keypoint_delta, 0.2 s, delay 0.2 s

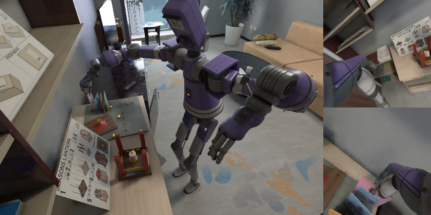R -577 710 1073, 0 100 0, -95 -1 -31, 0, tips 15 41 124, 21 56 125, 3 55 125, -10 40 66. L 180 430 335, 0 100 0, 86 0 51, 96, tips 15 12 123, 21 -106 124, 4 -106 125, -13 -107 122. Base. Camera 893, -3 63 77, 100 4 0

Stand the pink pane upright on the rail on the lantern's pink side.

R500462500t500508497i500496499m501497499r500500500 L500500500 B500500500
